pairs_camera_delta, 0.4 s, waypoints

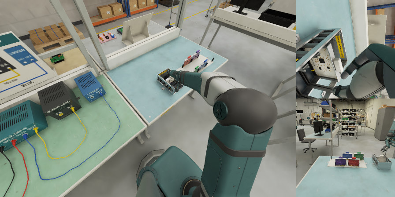R 224 -163 774, 49 7 87, -64 -65 41, 9, tips 15 30 125, 15 64 126, 7 43 74. Base. Head 52 58. Camera 716, 0 -53 -85

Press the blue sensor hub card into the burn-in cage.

position x=+0 y=+0 z=+0 rotation rx=+0.0 ry=-0.1 rz=+0.0 thumb thumb_x=+0 thumb_y=+0 thumb_z=-1 index index_x=+0 index_y=+0 index_z=+0 middle middle_x=-1 middle_y=+0 middle_z=-1 | base forward=+36 left=+0 turn_left=-0.1 | head pan=-0.2 tilt=+0.0
